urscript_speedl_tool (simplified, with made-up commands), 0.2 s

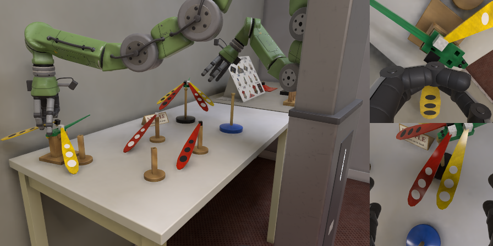R 117 143 1200, -60 79 11, 31 11 94, 126, tips 18 -74 147, 18 74 147, -18 74 147, -18 -74 147. L -420 248 815, -5 100 2, 23 3 -97, 47, tips 18 85 142, 18 22 103, -18 -16 147, -18 16 147. Base. Camera 1162, 0 29 96, 100 -1 0

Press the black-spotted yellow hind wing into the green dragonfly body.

right: speedl(in_tool([0.000, 0.000, 0.000, 0.00, 0.00, 0.00]), a=5)
right: rq_move(0)
right: set_thumb([0.000, 0.000, 0.000])
right: set_index([0.000, 0.000, 0.000])
right: set_middle([0.000, 0.000, 0.000])
right: set_ring([0.000, 0.000, 0.000])
left: speedl(in_tool([0.010, 0.003, 0.031, 0.00, 0.00, 0.00]), a=5)
left: rq_move(161)
left: set_thumb([0.000, 0.000, 0.000])
left: set_index([0.000, 0.000, 0.000])
left: set_middle([0.000, 0.000, 0.000])
left: set_ring([0.000, 0.000, 0.000])
set_base([0.000, 0.000, 0.00])
